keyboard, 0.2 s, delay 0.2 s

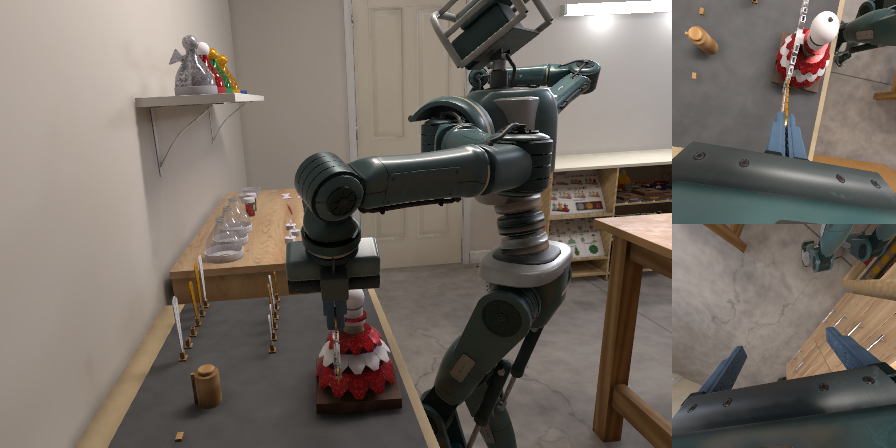R 460 170 1568, 0 100 0, -64 0 -77, 110. L -16 288 574, -1 93 36, 100 0 5, 1. Base. Camera 1306, -1 26 96, 100 5 0

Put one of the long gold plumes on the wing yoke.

L> f3 w2 x1
